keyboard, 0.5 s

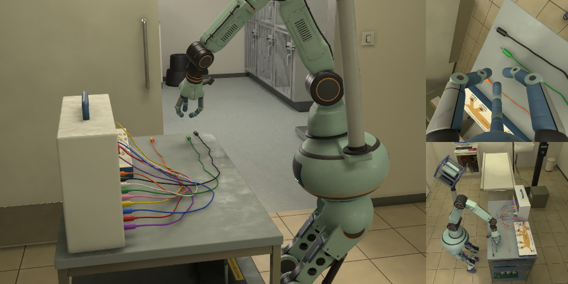R -106 504 1959, -23 89 40, 19 44 -87, 23, tips 0 -19 147, 17 10 147, -17 10 147. Base. Camera 621, 0 30 95, 100 1 0

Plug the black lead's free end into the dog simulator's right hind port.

> d50 f55 w35 i16 q8 l1 x1
